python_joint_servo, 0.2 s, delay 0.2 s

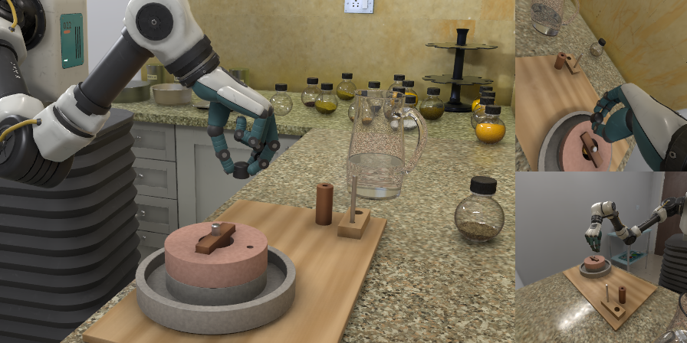R joints 45 36 98 51 -102 -11, 553 -380 179, 0 0 -100, 92 39 0, 15, tips 15 30 124, 24 61 125, 6 60 125, -11 43 56, -22 42 51. Torso joints 314. Base. Camera 750 -1111 404, -22 93 -30, 97 24 1
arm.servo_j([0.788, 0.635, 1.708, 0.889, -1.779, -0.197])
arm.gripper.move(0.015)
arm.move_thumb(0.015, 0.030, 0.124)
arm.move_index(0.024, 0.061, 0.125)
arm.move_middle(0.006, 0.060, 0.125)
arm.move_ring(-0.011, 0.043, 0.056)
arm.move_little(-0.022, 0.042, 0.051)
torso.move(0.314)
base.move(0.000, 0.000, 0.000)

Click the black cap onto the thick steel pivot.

arm.servo_j([0.622, 0.822, 1.700, 0.983, -1.576, -0.129])
arm.gripper.move(0.000)
arm.move_thumb(0.016, 0.046, 0.119)
arm.move_index(0.023, 0.053, 0.122)
arm.move_middle(0.006, 0.053, 0.122)
arm.move_ring(-0.011, 0.044, 0.055)
arm.move_little(-0.021, 0.042, 0.051)
